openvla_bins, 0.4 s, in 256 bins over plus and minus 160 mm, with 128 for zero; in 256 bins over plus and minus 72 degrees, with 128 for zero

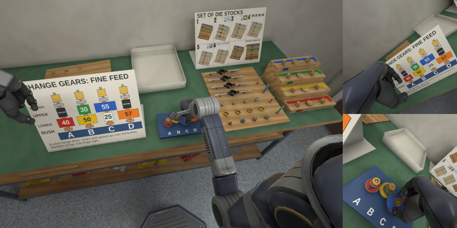R 63 17 756, 0 59 81, -28 -78 57, 17, tips 15 25 124, 15 71 127, 7 43 74, -10 41 66, -22 39 60. L -346 -3 413, -1 58 81, 25 79 -56, 14, tips 15 -27 124, 15 -67 126, 7 -44 74, -10 -40 66, -21 -39 59. Base. Head -14 54. Camera 683, 0 -58 -81

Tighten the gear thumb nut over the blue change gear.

128 128 127 128 103 94 40 128 128 128 127 126 127 128 128 128 128 128 128 128 128 128 128 128 128 128 128 128 36 128 128 128 128 128 128 128 128 128 128 128 128 128 128 128 128 128 128 128 128
